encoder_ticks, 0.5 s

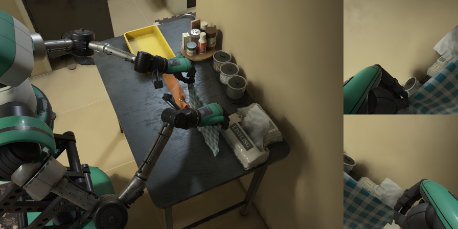R joints 47 38 -31 102 23 -63 30, 652 -205 221, 39 -1 -92, 92 10 39, 0, tips 16 42 122, 21 56 125, 4 57 125, -13 52 122, -28 54 109. L joints 71 23 -65 94 14 -73 59, 645 14 225, 40 1 -92, -91 9 -40, 0, tips 16 -40 125, 21 -53 126, 4 -50 127, -13 -47 122, -28 -49 109. Torso joints 241. Base. Camera 278 -775 1127, 21 58 -79, 93 -37 -2
2584,2478,1691,3211,2309,1328,2385,0,16,42,122,21,56,125,4,57,125,-13,52,122,-28,54,109,2853,2309,1305,3123,2203,1223,2717,0,16,-40,125,21,-53,126,4,-50,127,-13,-47,122,-28,-49,109,241,0,0,2048

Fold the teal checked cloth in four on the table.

2341,2583,1735,3419,2184,1376,2527,0,16,49,119,21,51,123,5,54,123,-13,52,122,-28,54,109,2745,2388,1236,3323,2067,1149,2841,0,16,-58,119,20,-42,122,5,-42,123,-13,-48,122,-27,-49,109,241,0,0,2048
